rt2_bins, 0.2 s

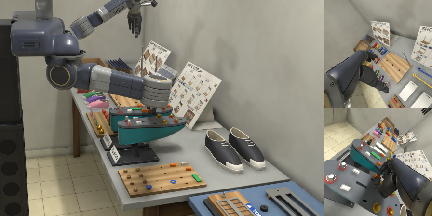R 457 27 176, 0 6 -100, -1 100 6, 1, tips 18 34 106, 19 56 108, 7 44 69, -10 41 61, -22 40 55. L 539 559 429, -1 0 -100, -34 -94 0, 96, tips 15 12 123, 21 -106 124, 4 -106 125, -13 -107 122, -28 -104 102. Base. Camera -42 -1451 753, 33 88 -33, 94 -33 6

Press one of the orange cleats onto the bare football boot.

0 128 128 128 128 128 128 255 128 128 128 128 128 128 128 128 128 128 128 128 128 128 128 128 128 128 128 128 128 0 128 128 128 128 128 128 128 128 128 128 128 128 128 128 128 128 128 128
